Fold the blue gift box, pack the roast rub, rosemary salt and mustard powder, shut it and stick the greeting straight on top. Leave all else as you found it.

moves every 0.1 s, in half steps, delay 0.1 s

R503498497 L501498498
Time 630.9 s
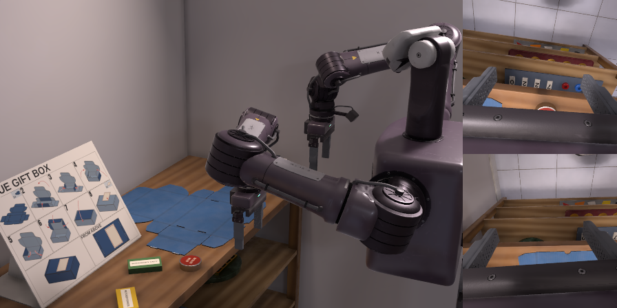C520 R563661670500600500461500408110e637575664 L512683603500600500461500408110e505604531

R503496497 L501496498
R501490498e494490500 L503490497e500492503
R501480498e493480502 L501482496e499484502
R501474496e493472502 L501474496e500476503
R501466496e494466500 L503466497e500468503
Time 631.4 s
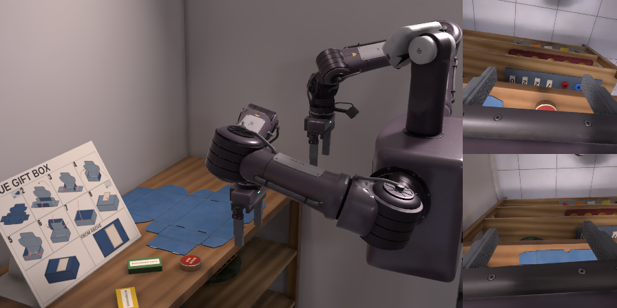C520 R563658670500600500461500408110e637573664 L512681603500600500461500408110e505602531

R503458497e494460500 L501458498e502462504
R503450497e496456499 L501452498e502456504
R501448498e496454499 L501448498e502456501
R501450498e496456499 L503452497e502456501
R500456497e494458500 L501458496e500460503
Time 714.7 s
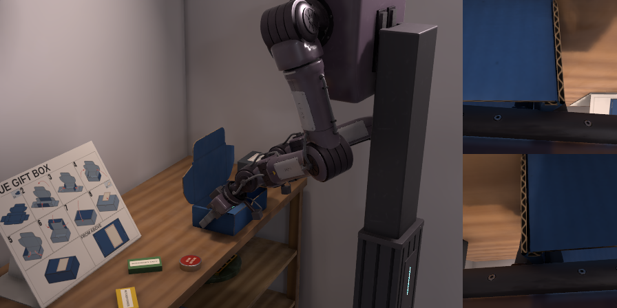C520 R505704712440574530455500411009e613623666 L481705665440576525455494411012e556623586

R493502490 L492496488508502502500
R482502476 L484500475504500502508
R470502457 L472500456
R461502447 L466500443
R464502452e473502496 L469502449
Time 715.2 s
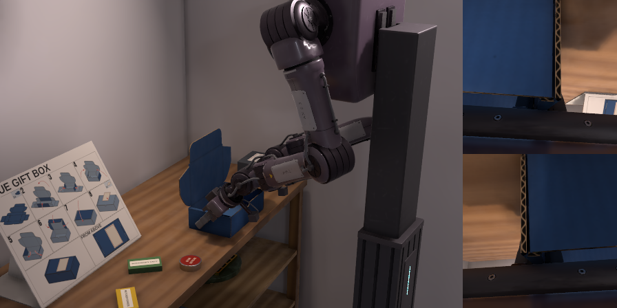C520 R501704707440574530455500411009e610623664 L477704661440574529455499411011e556623580

R476502466500500500525e485504510 L479502464500500500524
R489500483e494504509 L491500482
R498498497e498502504 L500498496
R503498501e499500503
hold
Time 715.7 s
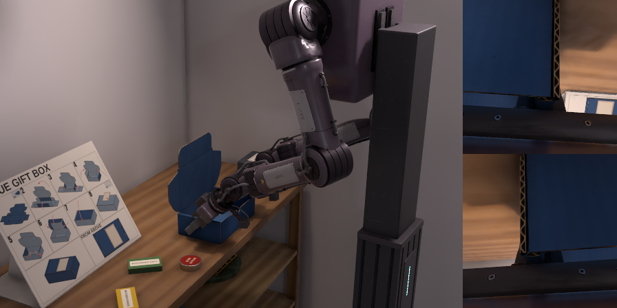C520 R495704699440574529456500410009e606624665 L472704653440575530455500410010e554622575

hold
hold
hold
hold
R504486500 L505486497
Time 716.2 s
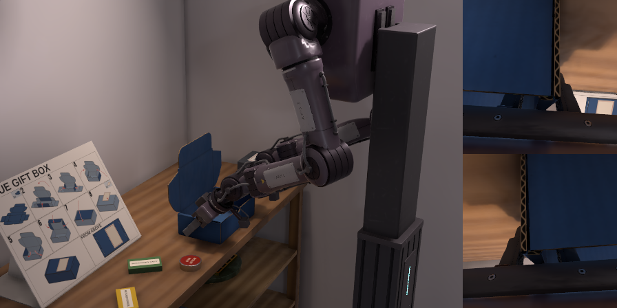C520 R495704699440574529456500410034e607623665 L472704653440574530455500411034e554622575

R507470496 L508470495
R513448491501502502500 L515448490
R521430489501500502500 L517432486500500500505
R523418492502494503500 L516430473500500496500
R521412496503488508500 L512436456500502488517
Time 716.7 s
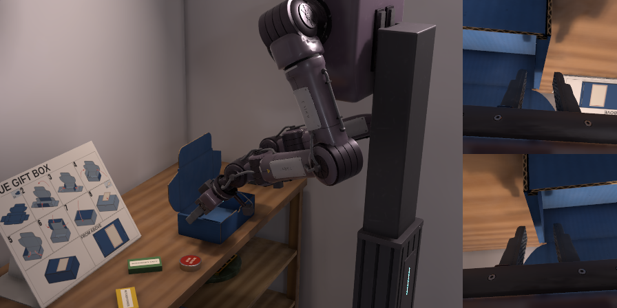C520 R498691698439574530456500410034e613621662 L475691650441575530455500411034e558619570

R515412505501482513500 L501458435494502480500
R509414511504474517500 L493478416490500473529
R503414512505470518500 L499488403489496472500
R498414511506470520500 L509492399487492473514
R489414509507470519500 L521500400485492474500
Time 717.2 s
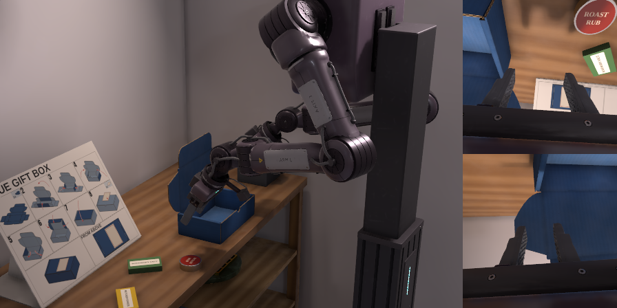C520 R501667699425564517477499403034e628617668 L475683628458588523457503410069e562613558

R480414510508470516503 L530510407485494476503
R467418512510470515500 L528514429487496480500
R455424512512468511500 L520514456491498487500
R445434511512468507500 L509510477496500493500
R438442511512468504500
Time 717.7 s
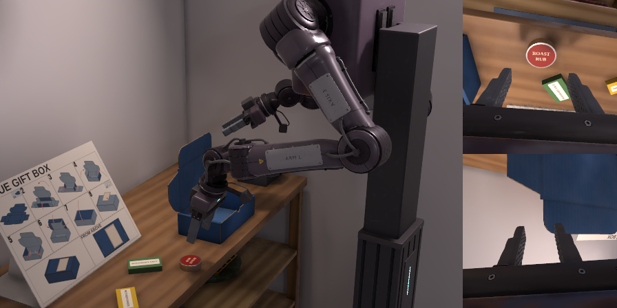C520 R493644702415552499505507400037e628619684 L481685609474596511461500408072e571609560

R437452512513466499500
R439462513512466497500
R442470516510466493500
R446476516509466492500
R451482517509466492500
